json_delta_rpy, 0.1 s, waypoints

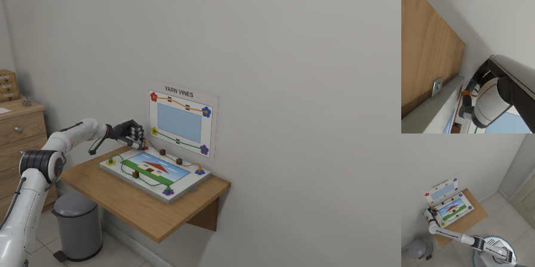R 867 336 42, 55 -70 -45, 80 59 5, 1, tips 25 50 154, 26 80 156, 10 64 88, -14 62 79, -32 60 72. Base. Camera -66 -666 690, 75 54 -39, 60 -80 4

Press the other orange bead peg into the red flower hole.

{"arm": {"position": {"x": 0.1, "y": -0.5, "z": -3.8}, "rotation": {"roll": 0.0, "pitch": 0.2, "yaw": 0.1}, "grip": 0.00, "thumb": {"thumb_x": 4.0, "thumb_y": 22.0, "thumb_z": -10.9}, "index": {"index_x": 3.8, "index_y": -20.4, "index_z": -11.5}, "middle": {"middle_x": 0.0, "middle_y": 0.3, "middle_z": 0.4}, "ring": {"ring_x": -0.3, "ring_y": -0.7, "ring_z": -0.1}, "little": {"little_x": 1.3, "little_y": -0.4, "little_z": 0.7}}, "base": {"forward": 0.4, "left": -0.6, "turn_left": 0.0}}
